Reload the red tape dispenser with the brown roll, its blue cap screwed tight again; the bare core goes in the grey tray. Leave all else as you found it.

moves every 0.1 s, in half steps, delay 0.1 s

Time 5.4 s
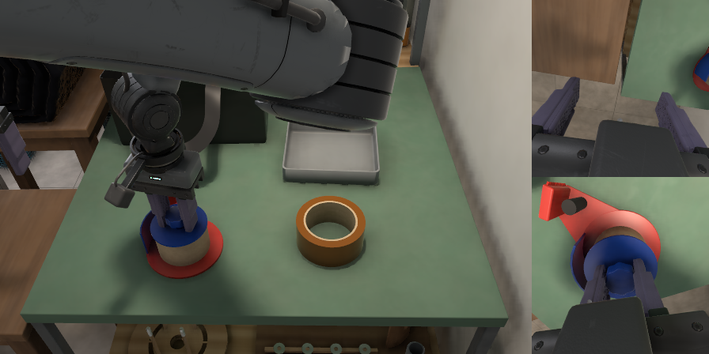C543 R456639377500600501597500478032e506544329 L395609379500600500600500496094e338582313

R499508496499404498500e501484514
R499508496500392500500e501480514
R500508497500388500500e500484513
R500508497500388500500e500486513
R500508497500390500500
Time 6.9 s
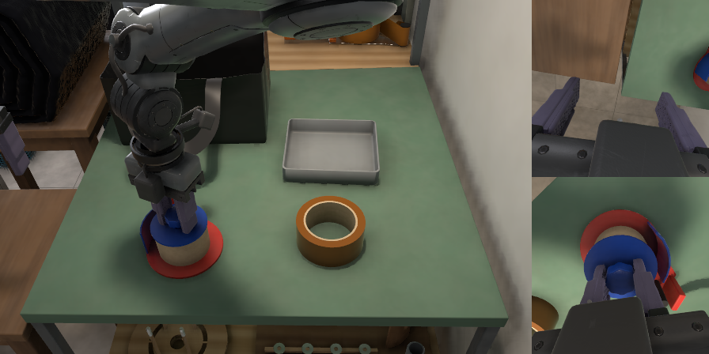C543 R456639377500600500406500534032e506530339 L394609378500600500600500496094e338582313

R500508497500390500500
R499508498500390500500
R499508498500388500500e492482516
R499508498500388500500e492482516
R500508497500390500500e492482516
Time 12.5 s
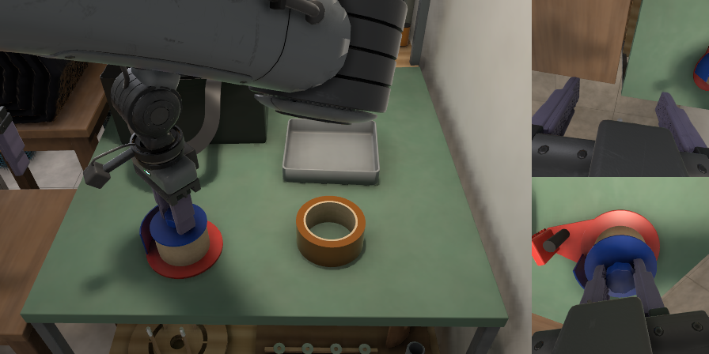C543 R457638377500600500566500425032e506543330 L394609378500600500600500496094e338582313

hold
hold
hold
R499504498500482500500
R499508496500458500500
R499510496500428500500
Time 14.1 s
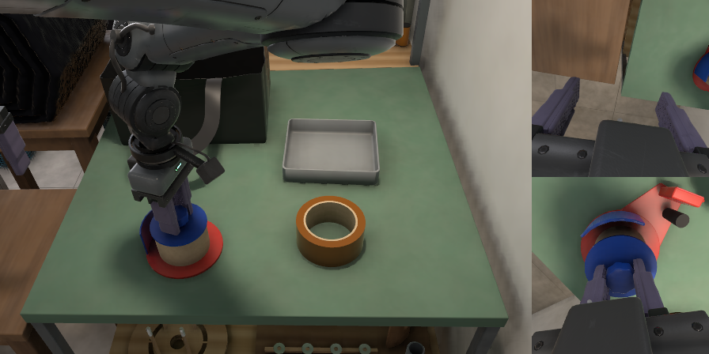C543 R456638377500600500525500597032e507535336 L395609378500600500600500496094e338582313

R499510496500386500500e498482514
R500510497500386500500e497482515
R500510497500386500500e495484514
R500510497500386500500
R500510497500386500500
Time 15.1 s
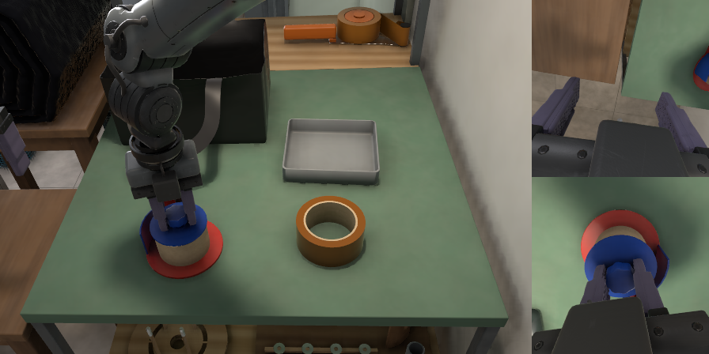C543 R456638377500600500406500466032e505524343 L395609378500600500600500496094e338582313

R500510497500386500500
R499510498500386500500
R499510498500386500500
R498510497500386500500e488476520
R498510497500384500500
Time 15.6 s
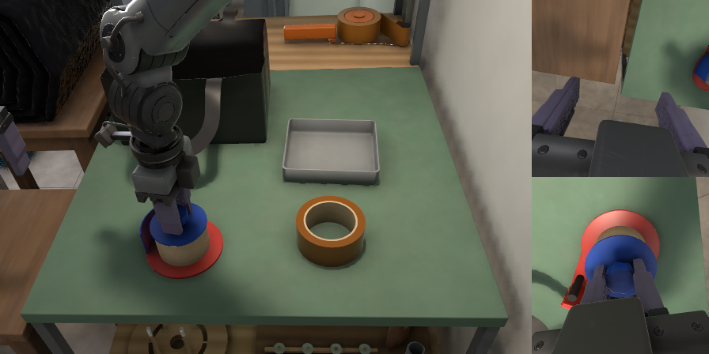C543 R457638377500600500487500401032e503519348 L395609378500600500600500496094e338582313

R498510497500386500500
R498508497500390500500
R498506497500412500500e475466527
R496504498500440500514e449442548
R497502500500468500500e452454540
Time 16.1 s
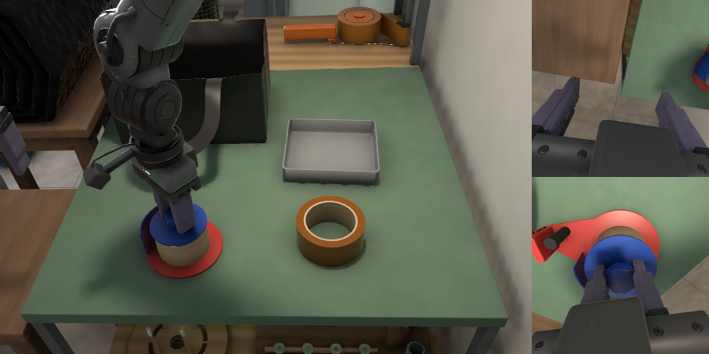C543 R457638377500600500569500428032e498511354 L395609378500600500600500496094e338582313

R499502498
R500502497500498500500
hold
hold
hold
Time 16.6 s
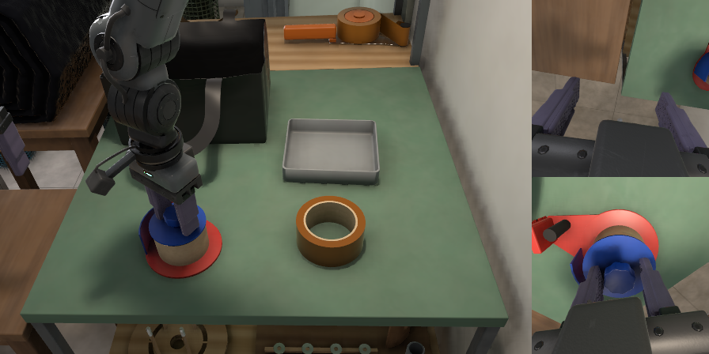C543 R456638377500600500579500438046e492505359 L394609378500600500600500496094e338582313

hold
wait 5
R501502502500532500500e528526478
R501500502500568500500e553556454
R506500498500590500500
R503500500500602500500
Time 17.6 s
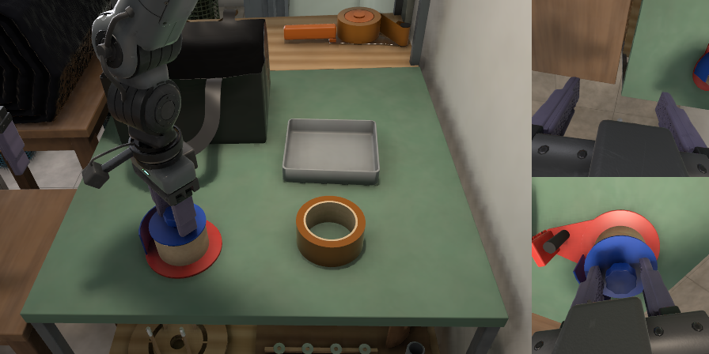C543 R456638377500600500561500421046e498511354 L394609378500600500600500496094e338582313

R498498501500606500500
R500498500500608500500
R500500500500608500500
R500500500500608500500
R498498501500608500500
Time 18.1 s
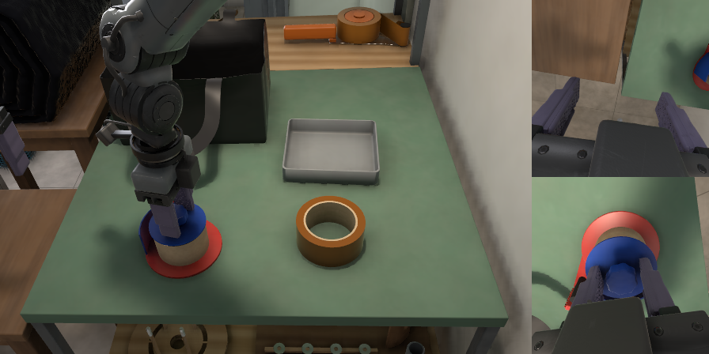C543 R457638377500600500464500407046e503519348 L394609378500600500600500496094e338582313

R500500500500608500500
R500500500500608500500
R500500500500608500500
R500500500500608500500e506516488
R500500500500608500500
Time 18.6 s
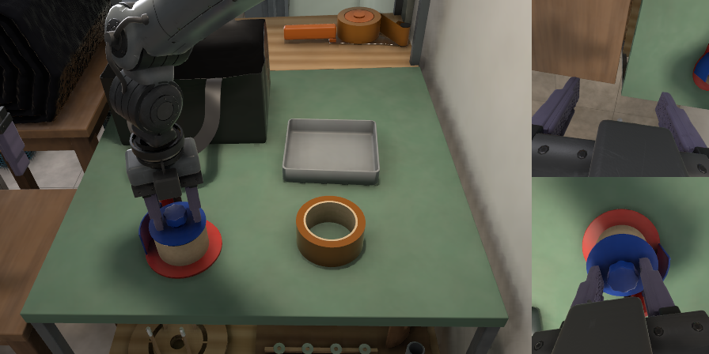C543 R457638377500600500401500485046e506525343 L394609378500600500600500496094e338582313

R500500500500608500500
R500500500500608500500
R500502500499608498500e499514493
R500502500499608498500
R500500500500608500500
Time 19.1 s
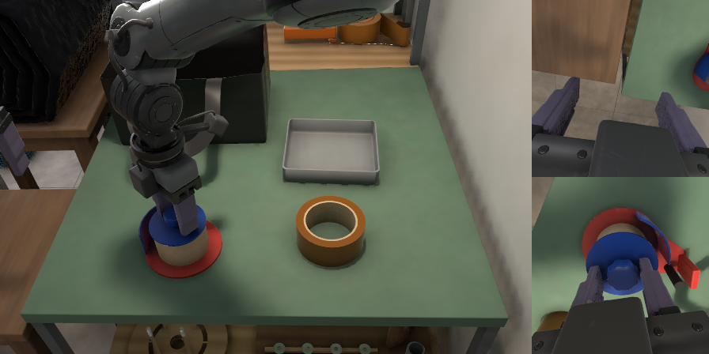C543 R457638377500600500438500578046e507529339 L394609378500600500600500496094e338582313

R500500500500608500500
R500500497500608500500e501512492
R498500501500608500500
R498500501500608500500
R499500498500608500500
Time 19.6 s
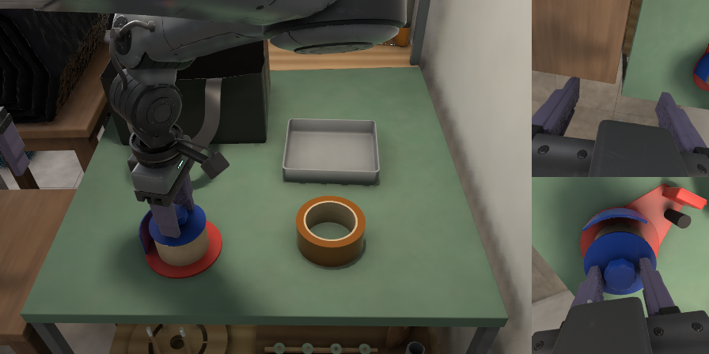C543 R457638377500600500537500593046e507533336 L394609378500600500600500496094e338582313

R500500500500608500500
R503502500500608500500e499510493
R500502500500608500500
R500502500500608500500
R500502500500608500500
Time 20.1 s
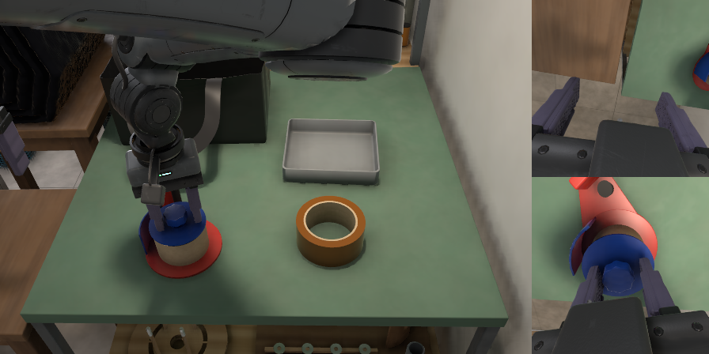C543 R457638377500600500599500515046e507538333 L394609378500600500600500496094e338582313

R500500500500604500500
R500500500500588500500
R500502500500568500460
R500502500500538500460e500500500
R500500500500512500460
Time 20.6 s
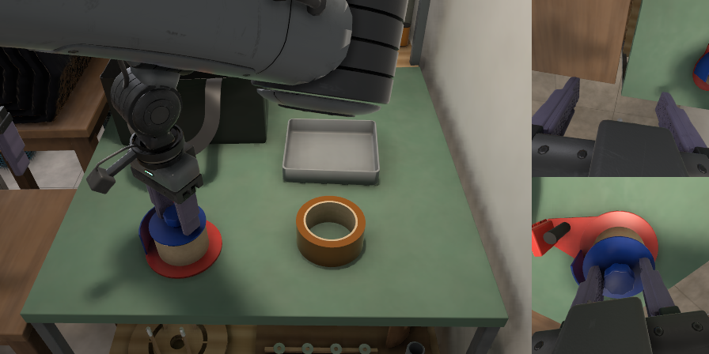C543 R457638377500600500574500433046e506542330 L394609378500600500600500496094e338582313

hold
R500500500500500500466
hold
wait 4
R497500500
hold
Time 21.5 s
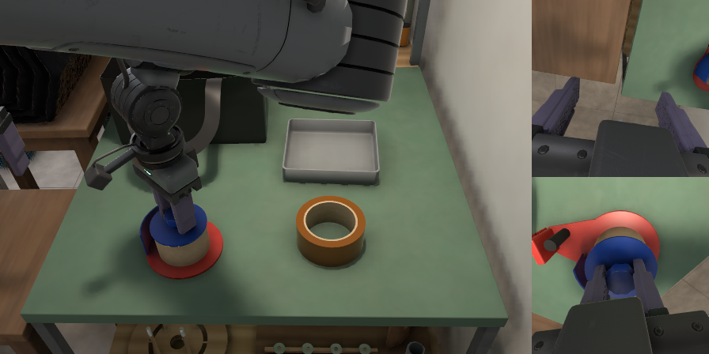C543 R457638377500600500570500429032e506542331 L394609378500600500600500496094e338582313

hold
hold
R499504498500482500500
R499508496500460500500
R499508496500428500500
R498508497500402500500
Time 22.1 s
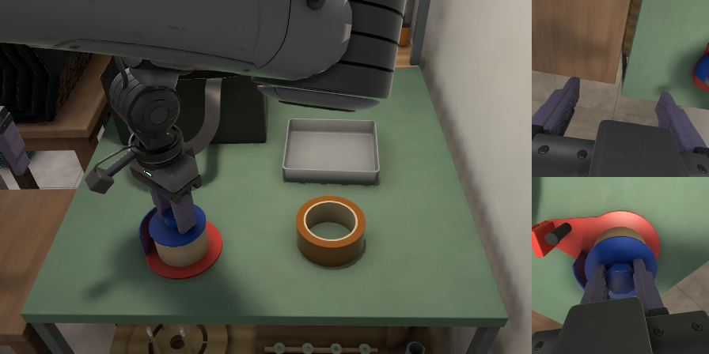C543 R456638377500600500580500440032e506541331 L395609379500600500600500496094e338582313

R498508497500392500500
R499508496500388500500e501484512
R498508494500388500500e501482514
R498508494500388500500e500484513
R498508494500388500500
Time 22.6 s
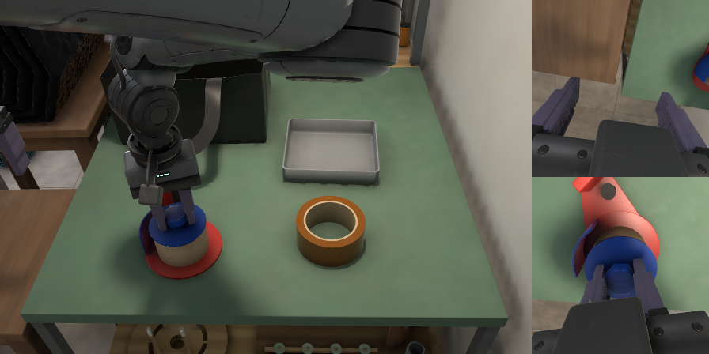C543 R456638377500600500594500535032e507537334 L395609379500600500600500496094e338582313

R498508494500388500500
R499508493500388500500
R501508494500388500500
R501508494499388498500e498482514
R501508494500388500500e497482515
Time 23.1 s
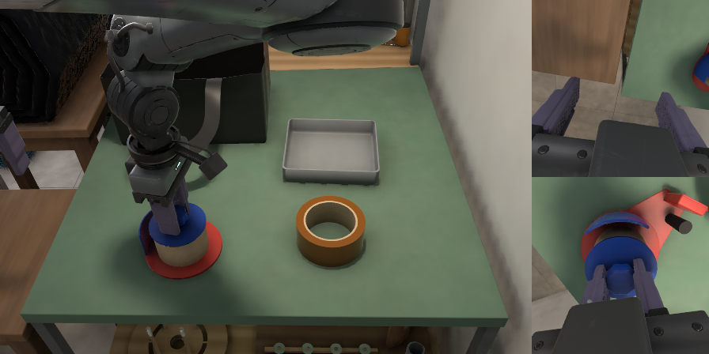C543 R456638377500600500514500599032e507533337 L394609379500600500600500496094e338582313

R501508494500388500500e497484512
R501508494500388500500e497486512
R502508496500388500500e497486512
R502508496500388500500e495484514
R502508496500388500500
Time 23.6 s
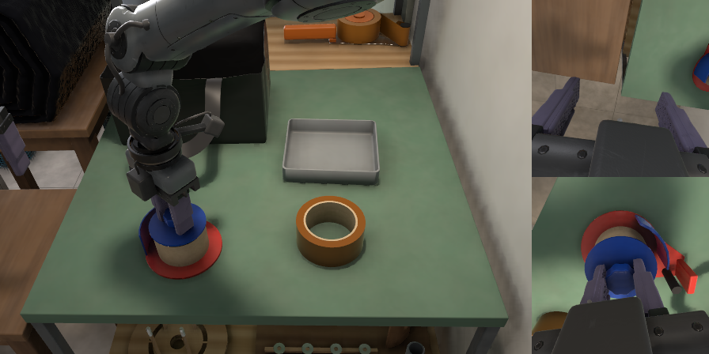C543 R456638377500600500420500560032e506528341 L394609378500600500600500496094e338582313

R502508496502388499500
R502508496502388499500
R502508496500388500500
R500508497500388500500e489480519
R500508497500386500500
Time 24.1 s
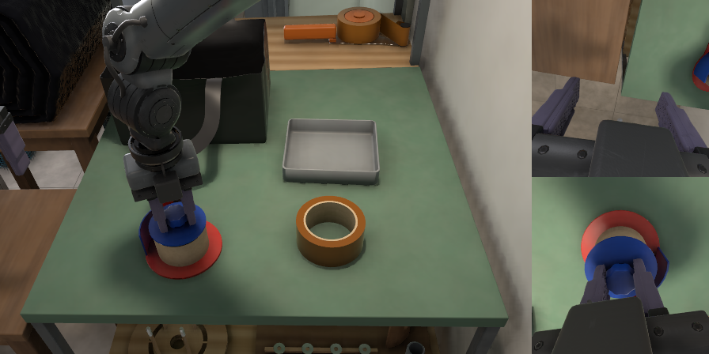C543 R456638377500600500409500458032e505523344 L395609379500600500600500496094e338582313

R500508497500386500500
R500508497500388500500
R500508497500390500500e493496508
R499508498500388500500e492496509
R499508498500388500500
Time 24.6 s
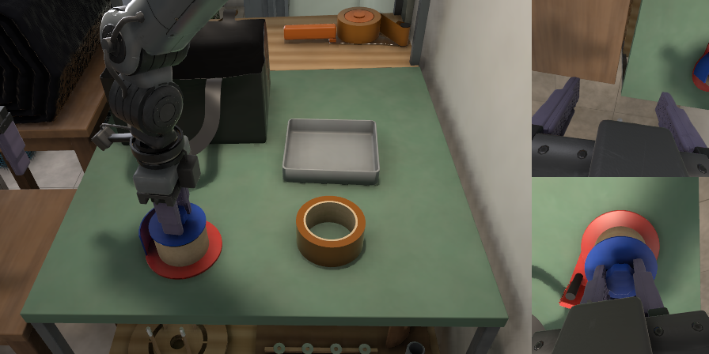C543 R457638377500600500493500400032e503518348 L395609379500600500600500496094e338582313

R499508498502392499500
R499506498502414499500
R497502500500440500500e469458535
R500492500500466500500e468454533
R500480500
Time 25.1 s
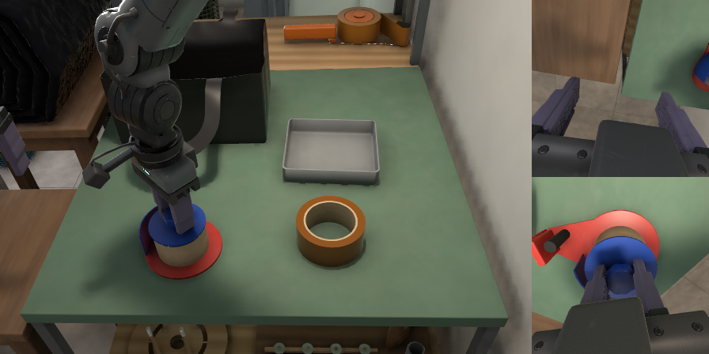C543 R456638377500600500571500430032e498511354 L395609378500600500600500496094e338582313

R502470499
R503464498e519480488
R501470502e514492489
hold
hold
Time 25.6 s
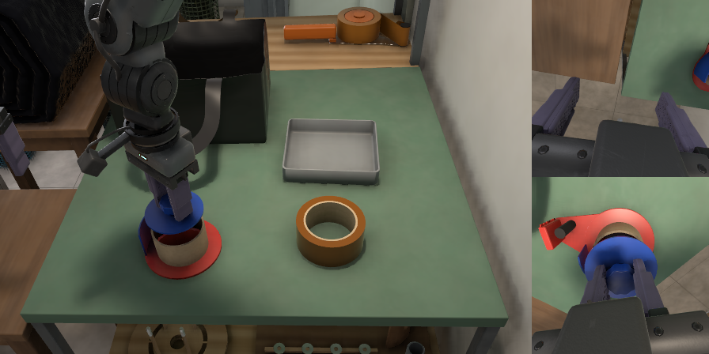C543 R457631377500600500575500434032e500505353 L394609378500600500600500496094e338582313

hold
R512500493500520500500e521512481
R526500485500544500500e539524462
R540500474500566500500e552526446
R551500470500582500500e556524436
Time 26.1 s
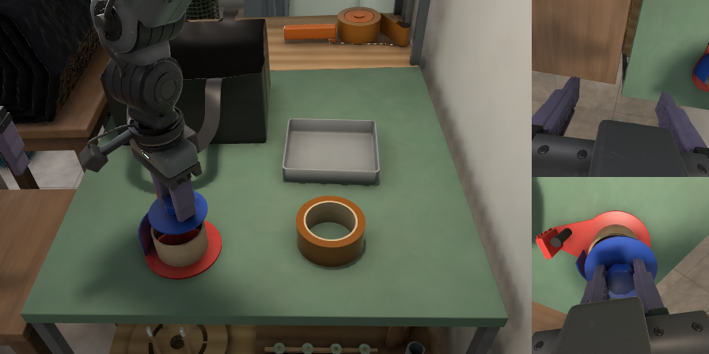C543 R459630376500600500563500422032e504508349 L394609378500600500600500496094e338581313

R557500468500590500500e552518434
R555500467500592500500e544504440
R555502467500592500500
R555502467500592500500
R554504468500592500500
